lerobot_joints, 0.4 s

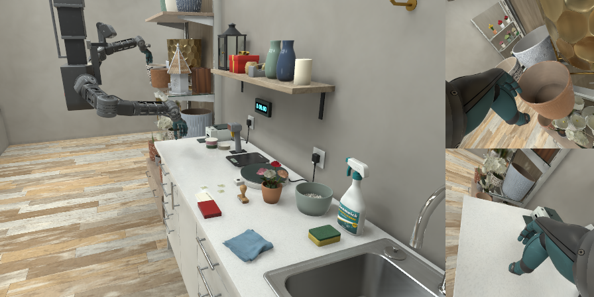R joints 49 74 -58 93 103 -54 -43, 536 -391 1021, 0 -1 -100, 63 77 0, 56, tips 15 11 125, 21 82 125, 4 82 125, -12 83 121. L joints -20 122 23 64 85 -72 50, 542 703 1399, 7 10 -99, -52 -85 -12, 52, tips 15 -13 124, 21 -81 125, 4 -81 126, -13 -81 121. Torso joints 457. Base. Camera 136 -2194 1571, 34 88 -33, 93 -36 0
{"right_j1.pos": 49.5, "right_j2.pos": 73.7, "right_j3.pos": -58.5, "right_j4.pos": 93.0, "right_j5.pos": 103.2, "right_j6.pos": -53.5, "right_j7.pos": -43.2, "right_grip.pos": 59, "right_thumb_x.pos": 15.2, "right_thumb_y.pos": 11.0, "right_thumb_z.pos": 124.6, "right_index_x.pos": 20.6, "right_index_y.pos": 82.4, "right_index_z.pos": 125.3, "right_middle_x.pos": 4.1, "right_middle_y.pos": 82.2, "right_middle_z.pos": 125.2, "right_ring_x.pos": -12.1, "right_ring_y.pos": 83.0, "right_ring_z.pos": 121.2, "left_j1.pos": -20.3, "left_j2.pos": 122.2, "left_j3.pos": 23.3, "left_j4.pos": 64.5, "left_j5.pos": 85.2, "left_j6.pos": -72.1, "left_j7.pos": 50.0, "left_grip.pos": 54, "left_thumb_x.pos": 14.9, "left_thumb_y.pos": -13.4, "left_thumb_z.pos": 124.4, "left_index_x.pos": 20.7, "left_index_y.pos": -80.6, "left_index_z.pos": 125.3, "left_middle_x.pos": 3.7, "left_middle_y.pos": -80.5, "left_middle_z.pos": 125.7, "left_ring_x.pos": -12.7, "left_ring_y.pos": -81.1, "left_ring_z.pos": 121.4, "t1.pos": 456.5, "forward.pos": 0.0, "left.pos": 0.0, "turn_left.pos": 0.0}

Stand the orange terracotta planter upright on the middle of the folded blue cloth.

{"right_j1.pos": 49.5, "right_j2.pos": 73.6, "right_j3.pos": -58.5, "right_j4.pos": 93.0, "right_j5.pos": 103.3, "right_j6.pos": -53.5, "right_j7.pos": -43.3, "right_grip.pos": 59, "right_thumb_x.pos": 15.3, "right_thumb_y.pos": 11.0, "right_thumb_z.pos": 124.7, "right_index_x.pos": 20.6, "right_index_y.pos": 82.6, "right_index_z.pos": 125.3, "right_middle_x.pos": 4.1, "right_middle_y.pos": 82.8, "right_middle_z.pos": 125.2, "right_ring_x.pos": -12.3, "right_ring_y.pos": 83.5, "right_ring_z.pos": 121.4, "left_j1.pos": -14.3, "left_j2.pos": 113.9, "left_j3.pos": 22.3, "left_j4.pos": 72.4, "left_j5.pos": 78.1, "left_j6.pos": -59.4, "left_j7.pos": 42.7, "left_grip.pos": 54, "left_thumb_x.pos": 14.8, "left_thumb_y.pos": -13.7, "left_thumb_z.pos": 124.3, "left_index_x.pos": 20.7, "left_index_y.pos": -81.4, "left_index_z.pos": 125.0, "left_middle_x.pos": 3.7, "left_middle_y.pos": -80.7, "left_middle_z.pos": 125.7, "left_ring_x.pos": -12.3, "left_ring_y.pos": -80.4, "left_ring_z.pos": 121.2, "t1.pos": 456.5, "forward.pos": 0.1, "left.pos": 0.0, "turn_left.pos": 0.0}
